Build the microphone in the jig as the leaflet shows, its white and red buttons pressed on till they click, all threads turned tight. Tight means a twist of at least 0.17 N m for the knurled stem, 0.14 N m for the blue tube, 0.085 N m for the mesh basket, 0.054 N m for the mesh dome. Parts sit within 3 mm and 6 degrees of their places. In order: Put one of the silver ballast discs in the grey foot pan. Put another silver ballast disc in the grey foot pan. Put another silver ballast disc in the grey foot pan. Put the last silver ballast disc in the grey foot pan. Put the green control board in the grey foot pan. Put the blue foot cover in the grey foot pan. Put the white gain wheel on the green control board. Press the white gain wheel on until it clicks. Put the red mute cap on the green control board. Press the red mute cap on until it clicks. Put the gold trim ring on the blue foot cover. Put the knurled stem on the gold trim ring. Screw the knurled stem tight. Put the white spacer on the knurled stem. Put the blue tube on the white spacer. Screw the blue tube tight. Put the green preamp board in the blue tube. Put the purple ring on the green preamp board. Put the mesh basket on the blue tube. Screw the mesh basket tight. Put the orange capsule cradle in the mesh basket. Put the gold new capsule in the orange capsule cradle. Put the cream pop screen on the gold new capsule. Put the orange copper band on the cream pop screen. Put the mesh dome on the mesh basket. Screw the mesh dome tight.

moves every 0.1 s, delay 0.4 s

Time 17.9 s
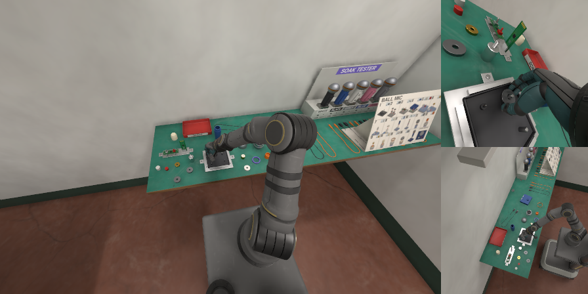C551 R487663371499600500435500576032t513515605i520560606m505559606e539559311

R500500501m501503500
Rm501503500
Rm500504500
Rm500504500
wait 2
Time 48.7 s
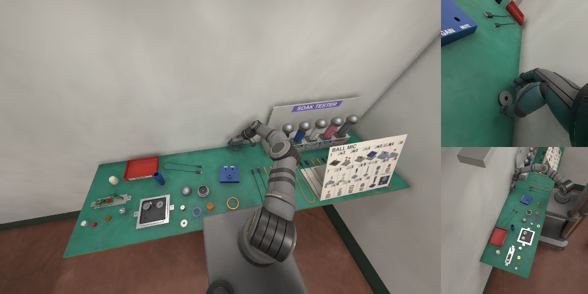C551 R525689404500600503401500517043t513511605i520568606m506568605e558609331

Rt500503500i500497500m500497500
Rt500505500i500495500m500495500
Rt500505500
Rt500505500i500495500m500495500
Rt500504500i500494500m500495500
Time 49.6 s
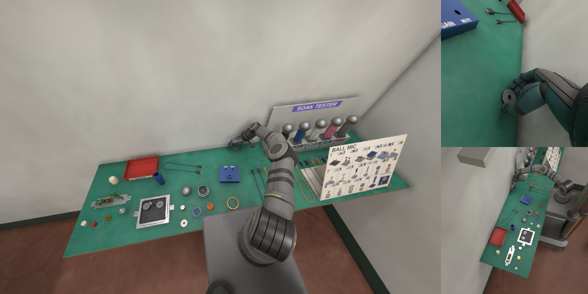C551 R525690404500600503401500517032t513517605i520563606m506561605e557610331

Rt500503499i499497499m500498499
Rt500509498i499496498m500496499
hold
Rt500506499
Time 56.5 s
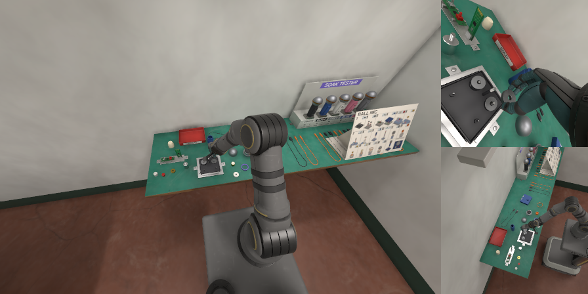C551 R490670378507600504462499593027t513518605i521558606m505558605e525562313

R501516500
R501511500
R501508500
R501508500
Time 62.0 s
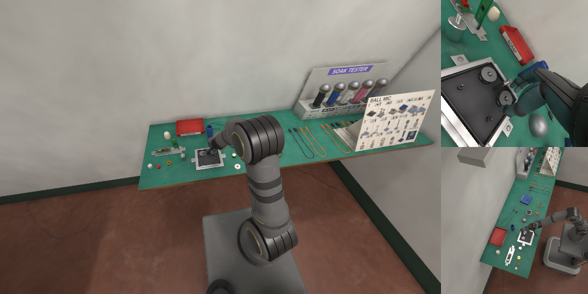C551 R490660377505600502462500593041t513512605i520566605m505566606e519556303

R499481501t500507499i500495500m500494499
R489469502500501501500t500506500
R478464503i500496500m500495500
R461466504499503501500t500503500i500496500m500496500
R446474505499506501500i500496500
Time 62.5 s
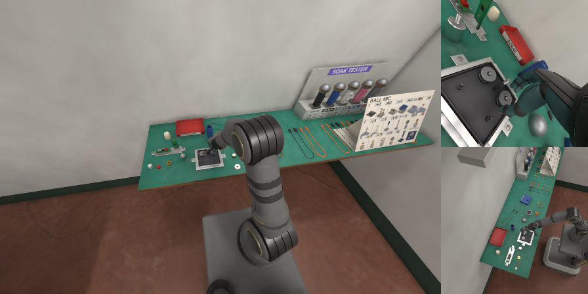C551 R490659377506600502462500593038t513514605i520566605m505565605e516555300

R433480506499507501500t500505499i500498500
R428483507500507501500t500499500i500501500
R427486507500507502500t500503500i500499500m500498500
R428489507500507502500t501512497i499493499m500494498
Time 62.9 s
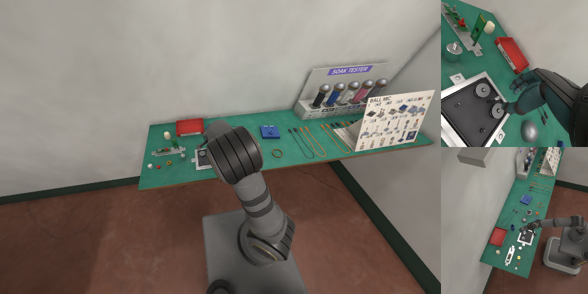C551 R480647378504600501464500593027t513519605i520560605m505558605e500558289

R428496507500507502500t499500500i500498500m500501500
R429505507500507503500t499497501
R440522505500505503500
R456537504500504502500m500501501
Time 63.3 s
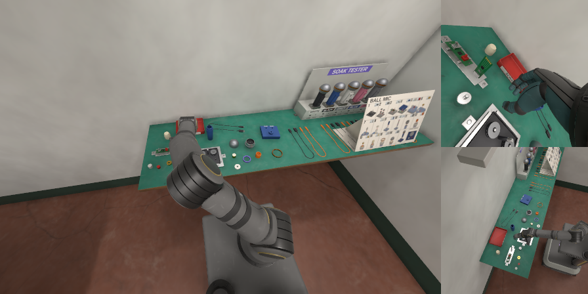C551 R454640381503600500473501596023t513522604i520559605m505557605e484572285

R472540503t500499500
R483533502500501502500
R492519501
R498508501
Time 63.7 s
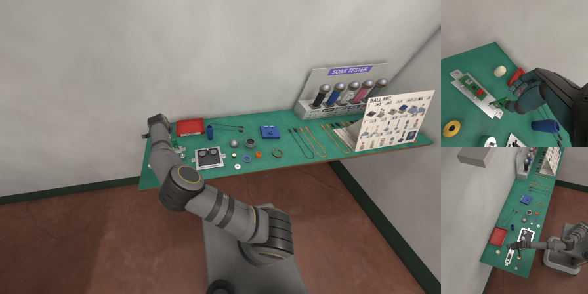C551 R429644382501600500481501598023t512522605i520557605m505558605e476589292

hold
hold
hold
hold
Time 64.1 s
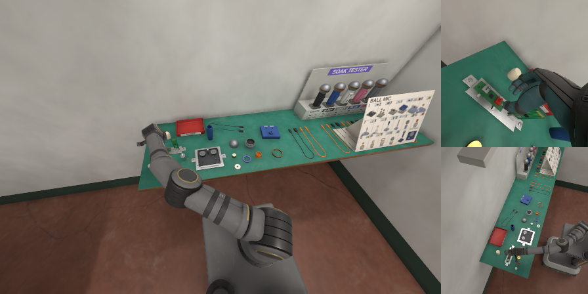C551 R423656383500600499482501598023t512521605i520557605m505558605e475596294

hold
hold
hold
R501499501
hold
hold
R501499500
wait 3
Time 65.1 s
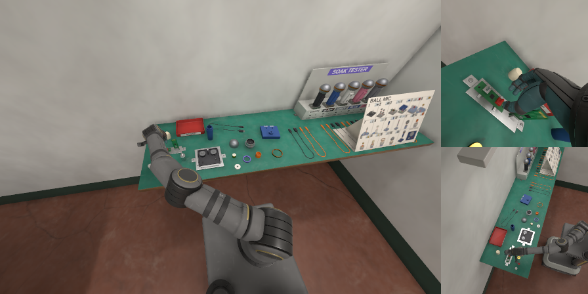C551 R423656383500600500482500598023t512521605i520557605m505558605e475596295

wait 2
R501506500500501500500
R501513499
R501519499
R501521499e497514498
R501518500501500500500e497512499
R500513500e498509500
R501506500e499503501
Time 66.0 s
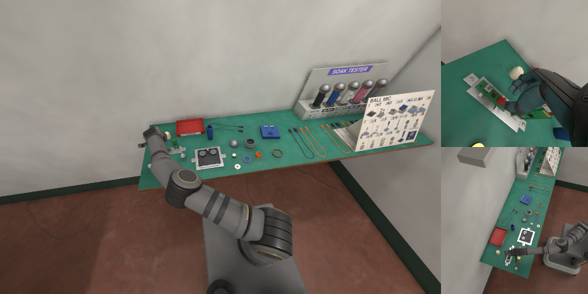C551 R423660383500600500483500599023t512521605i520557605m505558605e475598295

Re499502501
hold
hold
hold
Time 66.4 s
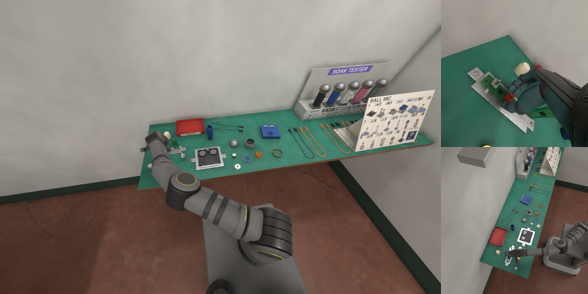C551 R423665383500600500483500599023t512521605i520557605m505558605e474601294

Rt500505500i500496500m500495500
hold
Rt500505500i500496500m500494500
Rt500505500i500496500m500494500
Rt500501500i500496500m500499499
Rt500499500i500496500
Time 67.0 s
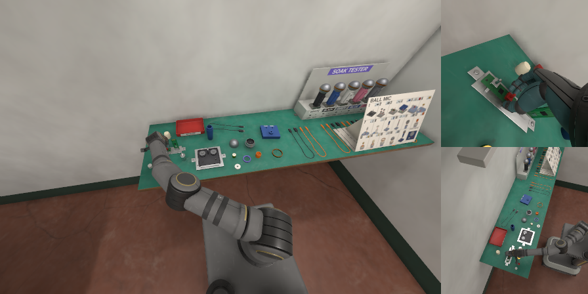C551 R423665383500600500483500599017t512524605i520555605m505554606e474601294

Ri500496500
Ri500495500
Rt501506499i500499500m500499500
Rt501511497i500499499m500497499
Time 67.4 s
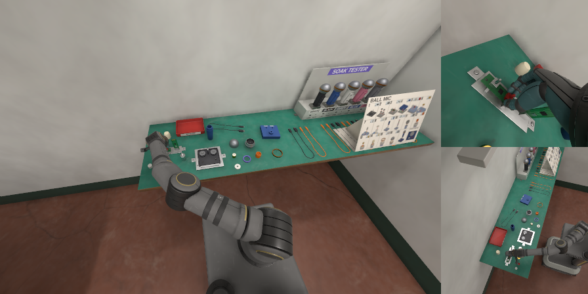C551 R423665383500600501483499599014t513525605i520550605m505553605e474601294

R501497500
R501492500t501508498i499497498m500497499
R500487500i499495498
R500483501t501506499
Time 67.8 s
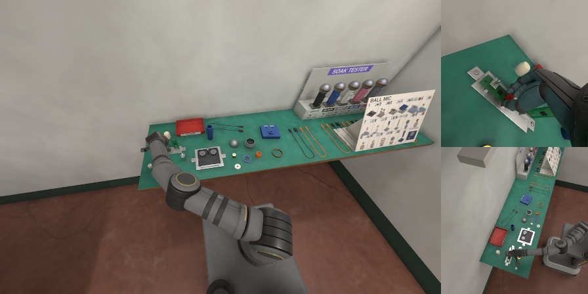C551 R423665383500600501483499599011t513526605i520549606m505551605e474601294

R500484501i499496499
hold
R501496500
hold
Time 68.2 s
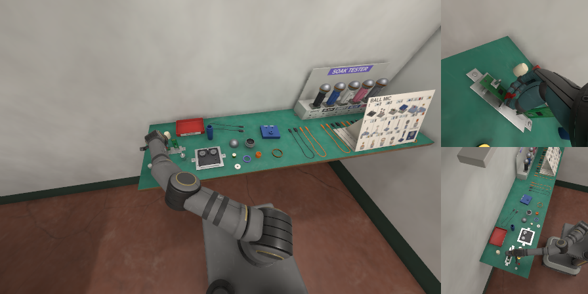C551 R423661383500600501483499598010t512527604i520550605m505551605e474599294

hold
R501490500
R501478500
R501461500
R505449499
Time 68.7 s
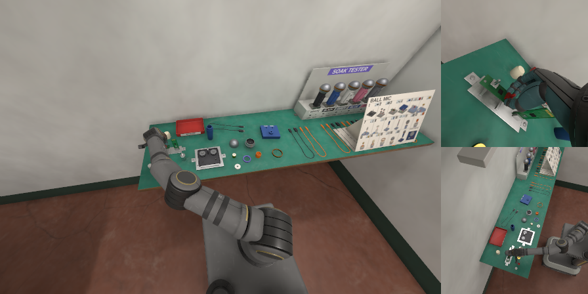C551 R423659383500600501483499599010t513527605i520550605m505551605e474598294

R522450495
R542460490500501500500e506458469
R560479484500502500500
R569495482
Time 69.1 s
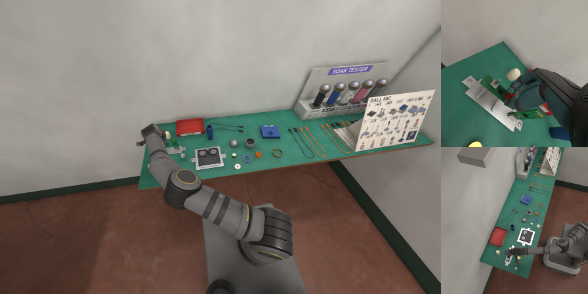C551 R423649383500600501483499599010t513527605i520550605m505551605e476592293

R572507480500502499500
R573512480501502499500
R572514481
R572515481501502500500
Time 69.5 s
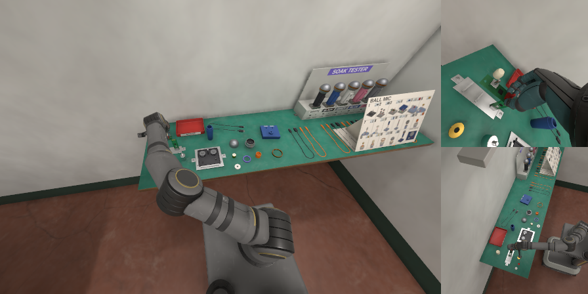C551 R438637379499600501484499599010t513527605i520550605m505551605e479576281

R572516481
R568519482500502500500
R553529486
R535538491500501499500
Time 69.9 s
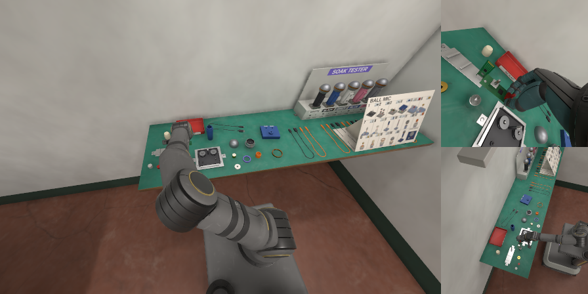C551 R465641372499600503486497599010t513527605i520550605m505551605e491561275

R518537496
R508530499
R502518500
hold
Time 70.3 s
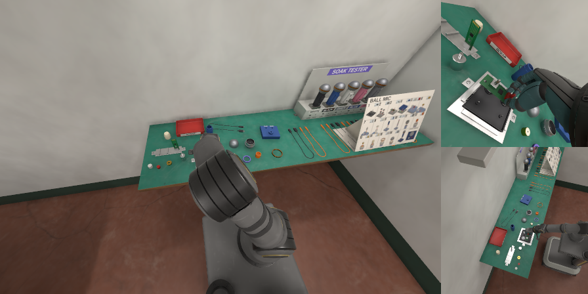C551 R487650366499600503488497599010t513527605i520550605m505551605e506552282

hold
hold
hold
hold
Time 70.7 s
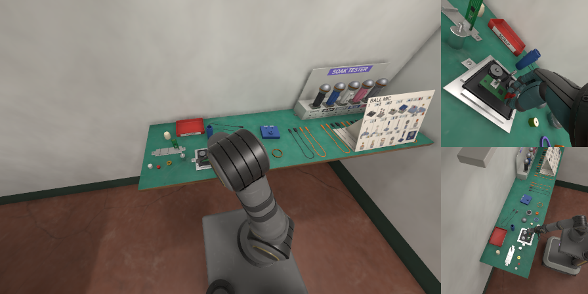C551 R490660365500600503488497599010t513527605i520550605m505551605e508553289

hold
R500503502
R500505502499500501500
R500507502
R500506501
R500506500
R500505500
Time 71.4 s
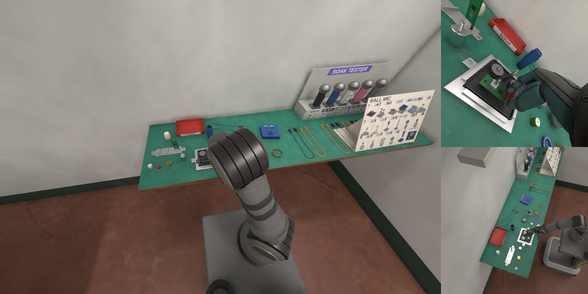C551 R490661365500600503488497599010t513527605i520550605m505551605e508554291

hold
hold
hold
Rt501505499
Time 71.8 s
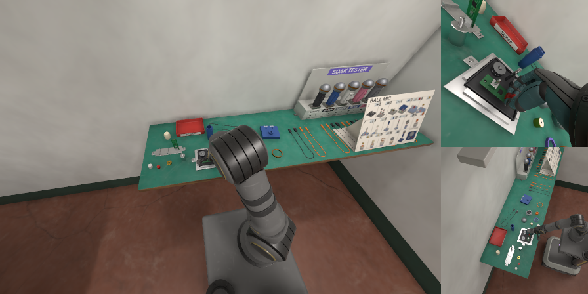C551 R490663365499600502488497599010t512527605i520550605m505551605e509554293

Rt500502500i500499500m500499500
Rt500499500i500501500m500501500
Rt500499500i500502500m500502500
Rt500498500i500502500m500502500
Rt500498500i500503500m500503500
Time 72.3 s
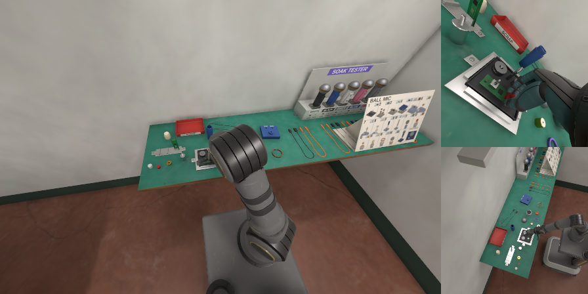C551 R490663365499600502488498599010t512527605i520550605m505551605e509554293

Rt500497500i500504500m500503500
hold
hold
Ri500501500m500501500
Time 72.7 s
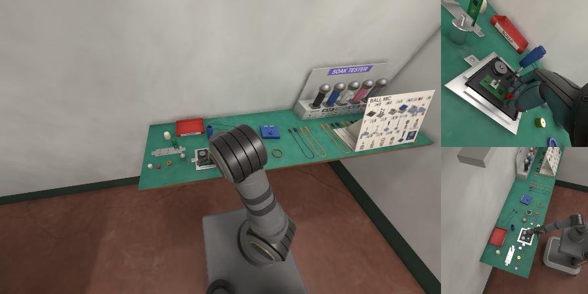C551 R490663365499600502488498599014t512525605i520552605m505553605e509554293

hold
hold
R501492501t501496500i500504500m500505501
R501482501t501490500i500510500m500510501
R502470501m500509500
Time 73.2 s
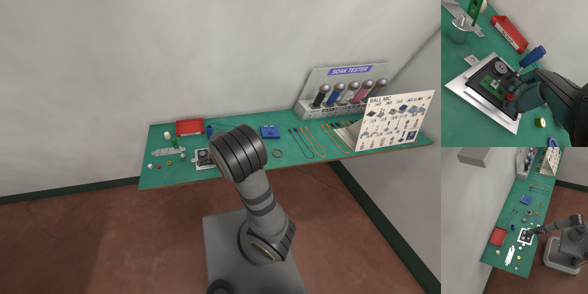C551 R490663365499600502488498599020t512523605i520556605m505556605e509554293

R506464503500501500500
R521470512500508500500
R538482522500517500500
R553494530499523500500
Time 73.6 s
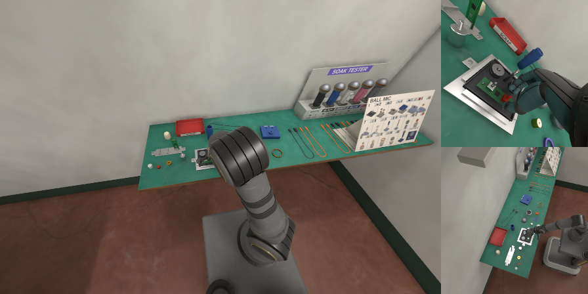C551 R490658365499600502488498599035t513516605i520563605m505564606e509553288

R559500533499526500500e476519519
R562503534499526499500
R561503534500526499500
R561504534500526499500
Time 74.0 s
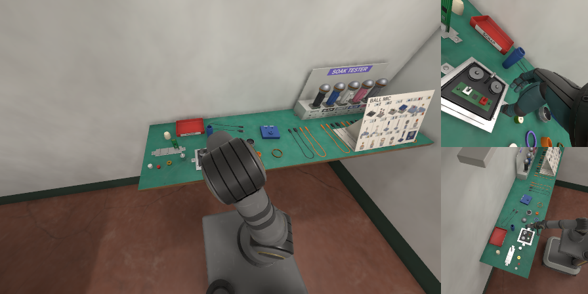C551 R502650372499600502505498600040t513513605i520566605m505565605e504554284

R561504533500526500500
R561504533500526500500
R561503533500526500500
R561504533500526500500
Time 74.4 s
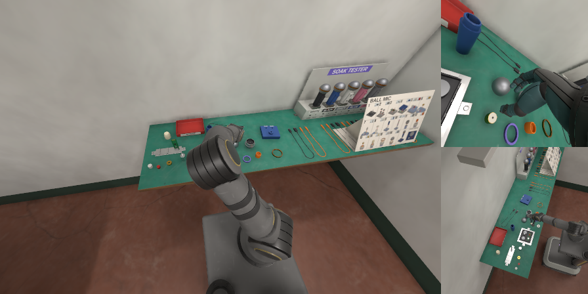C551 R524651385500600501538499592040t513513605i520566605m505566605e496563295

R561504533500526500500e513548545
R561504534500526500500e524548545
R559503533500525499500
R555503531500523500500
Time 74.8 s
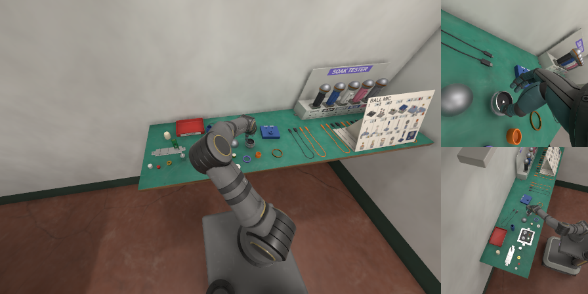C551 R547652397500600501567500574040t513513605i520566605m505566605e495578311

R548503527500521500500
R537502520501516500500
R525501514501511500500
R513499508
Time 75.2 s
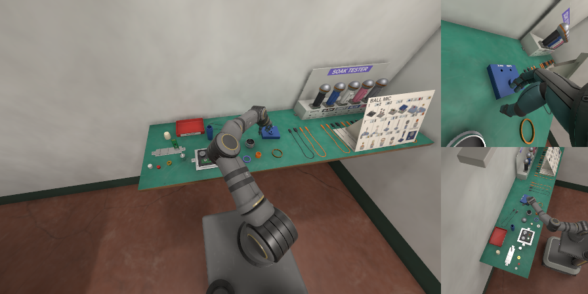C551 R569654409500600499587500549040t513513605i520566605m505566605e507595327

hold
hold
hold
hold
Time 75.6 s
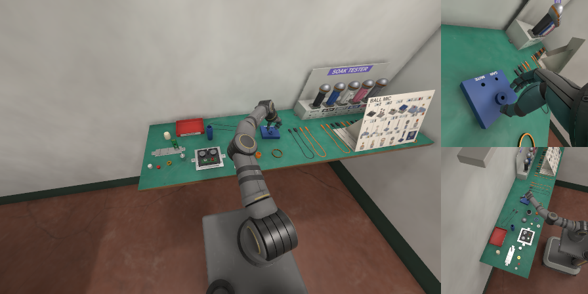C551 R580655415499600500594501534040t513513605i520566605m505566605e521602333

R500500500
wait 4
R500500499
hold
hold
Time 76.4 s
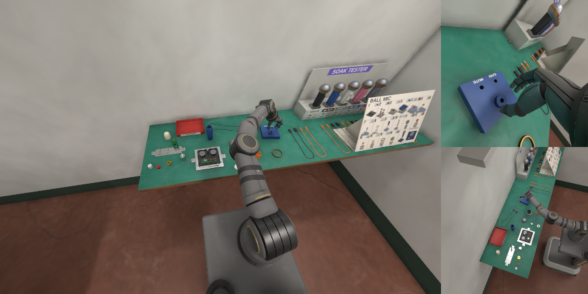C551 R580655415499600500594500534040t513513605i520566605m505566605e521602333

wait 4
R500505500500500499500
R501511501
R501517501
R501518500
R500515500
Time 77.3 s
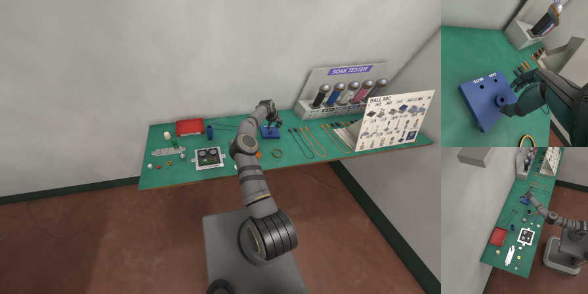C551 R580655415500600500594500534040t513513605i520566605m505566605e521602333

R500511500
hold
hold
hold
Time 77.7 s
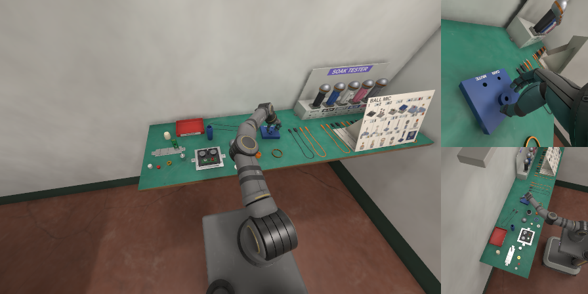C551 R580661415500600500594500534040t513513605i520566605m505566605e521605334

Rt500504499i500497500m500498500
Rt500506499i500495500m500495500
Rt500506500i500495500
Ri500495500m500495500
Rt500503500i500495500m500496500
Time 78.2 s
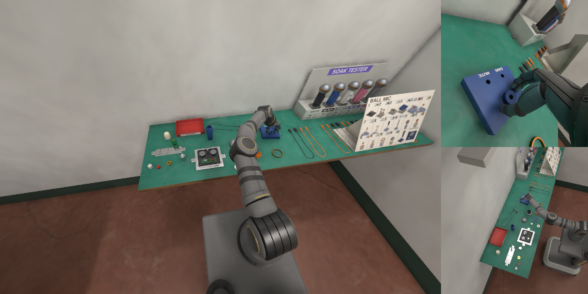C551 R580663415500600500594500534039t513514605i520565605m505565605e521606334

Rt500504500i500495500m500496500
Rt500505500i500495500m500496500
Ri500495500m500496500
Rt500499500i500499500m500498500
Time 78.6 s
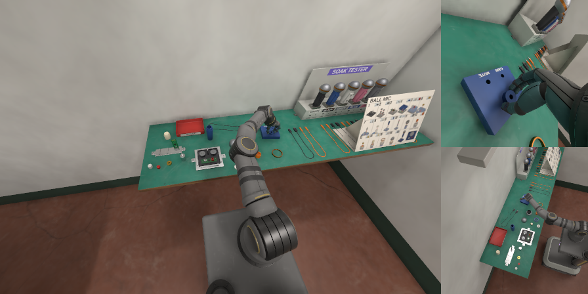C551 R580663415500600500594500534027t513519605i520559605m505559605e521606334

Rt500506498i499497499m500498499
Rt501512496i499495498m500496498
Rt501517495i499493498m500495498
hold
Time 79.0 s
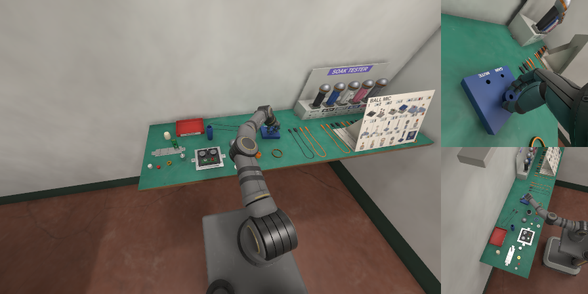C551 R580663415500600500594500534023t513520605i520556606m505556605e521606334

R500496500i499492498m500494498
R500491500
R500487500
R501486500
R501490500
hold
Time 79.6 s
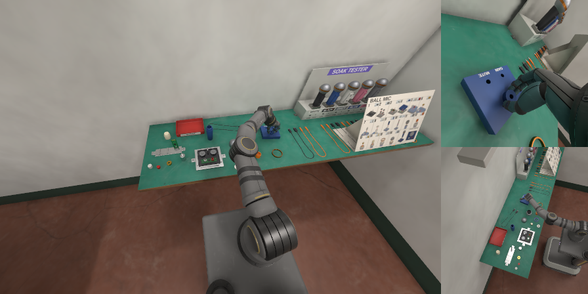C551 R580662415500600500594500534020t513523604i520556605m506556605e521605334

R500498500
hold
hold
R496497498500496500500
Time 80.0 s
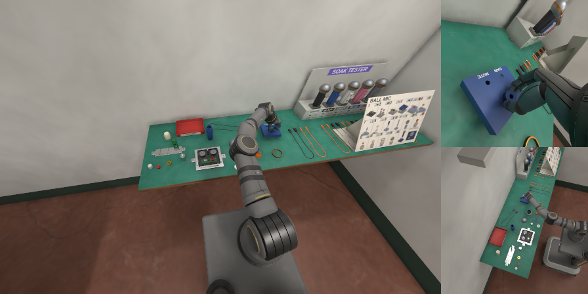C551 R580658415500600500594500534020t513523604i520556605m506556605e521603334

R491494496500491500500e483493495
R483490493500483500500e475482491
R476486490500477500500
R469484487500472500500t502514497
R465484485500469500500
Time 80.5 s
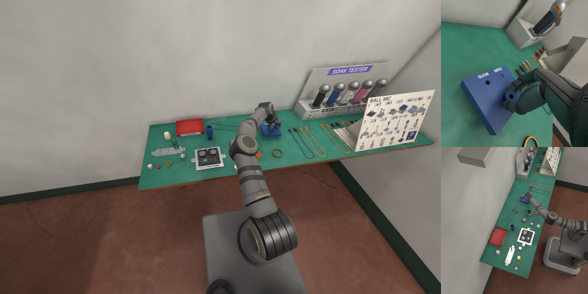C551 R579657415500600500593500537020t513523604i520556605m506556605e518602333

R465487485500467500500
R467490486500467501500
R468492487500467501500
R468494487499466500500
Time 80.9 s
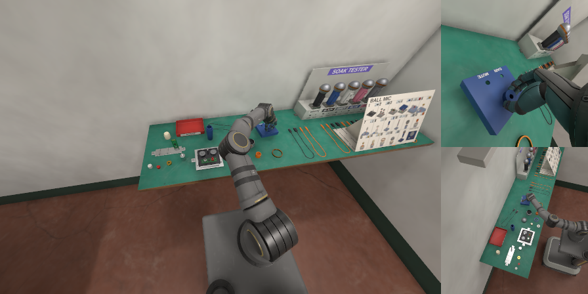C551 R570652411500600501578499563020t513523604i520556605m506556605e509588326

R467494487500466500500e526465480
R466494487500466500500
R466494487500466501500
R467495486500466501500
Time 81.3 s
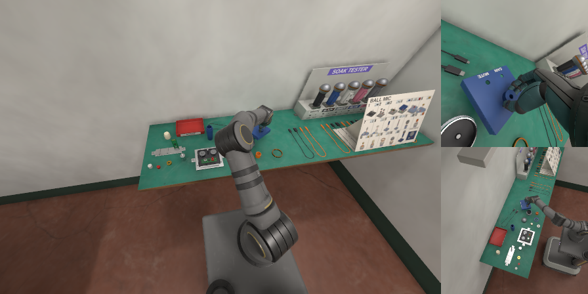C551 R557649406499600501545499589020t513523604i520556605m506556605e513570317

R467495486500466501500
R467495487500466501500
R466495487499467501500
R467495487499467501500
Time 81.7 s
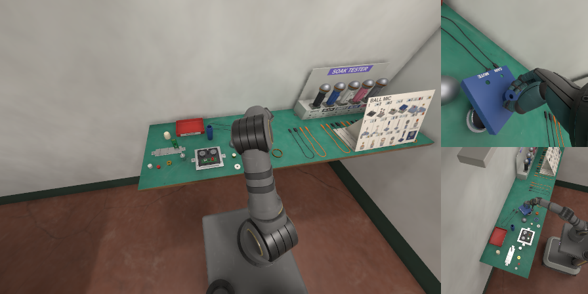C551 R544647401499600501503499600020t513523604i520556605m506556605e523560311

R467495486500467501500e501500501
R467496486500466501500t503514496
R466496486500466501500
R466496487499467501500
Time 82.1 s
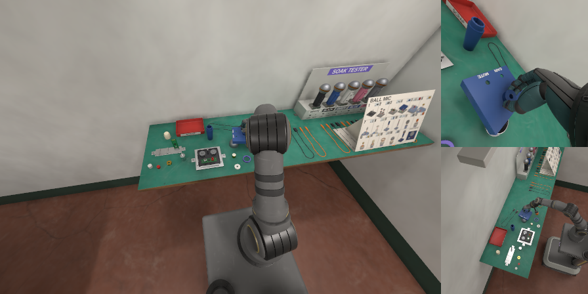C551 R531645396498600500461499592020t513523604i520556605m506556605e527558308

R466496486499467501500
R465496486499467501500
R466497486499467501500
R466498487500467501500
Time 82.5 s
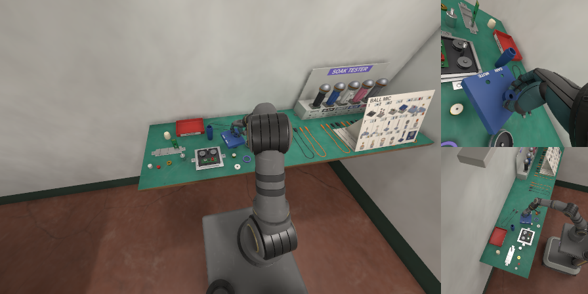C551 R518644390498600499426499567020t514523605i520556605m506556605e527559309

R467499487500467501500
R468499487499467501500
R469500488499467500500
R470500489499467500500
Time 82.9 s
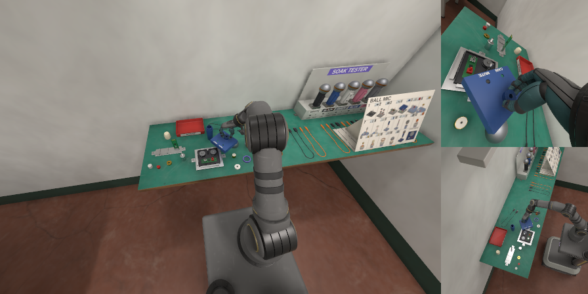C551 R505642385498600497405499530020t514523605i520556605m506556605e525561312

R472501489500471500500
R475501490500475501500t500514496i498491497
R480503491499482501500e487512506
R484503494499487501500
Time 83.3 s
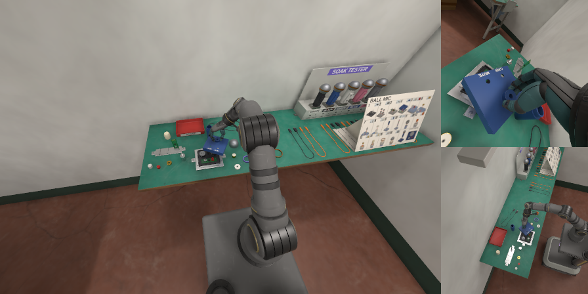C551 R493642380499600496401499487020t514523605i520556605m506555605e522567317

R491503496
R496501498500497500500
Rt501510498i499494499m500497499
hold
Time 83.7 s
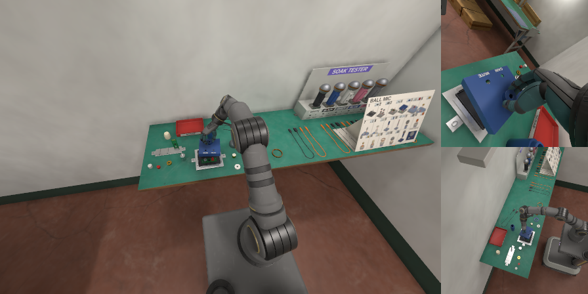C551 R484643377500600496409498458020t513523604i520556605m506556605e518572320

hold
hold
hold
hold
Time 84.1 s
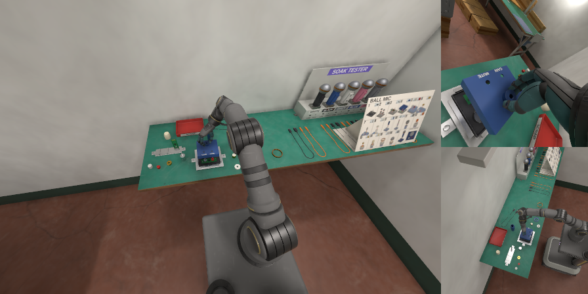C551 R483644376500600495411498454021t513522605i520556605m506556605e517572320

R501505500499499499500
R501512500499498498500
R501517500
R501518500
R501514500500500499500
